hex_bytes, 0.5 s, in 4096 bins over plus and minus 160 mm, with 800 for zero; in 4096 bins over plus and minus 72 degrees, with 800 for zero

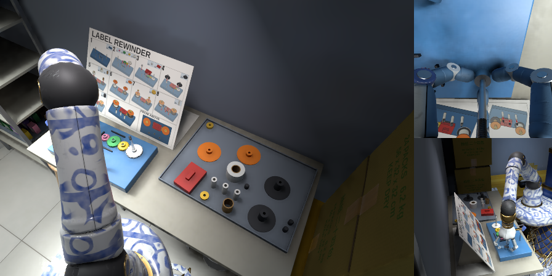R -403 713 584, 0 100 1, -54 0 84, 30, tips 0 -23 132, 20 11 132, -20 11 132. Camera 756, 3 79 61, 100 -4 0

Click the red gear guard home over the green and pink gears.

7F87FC580800800800CA0800800800800800800800800800
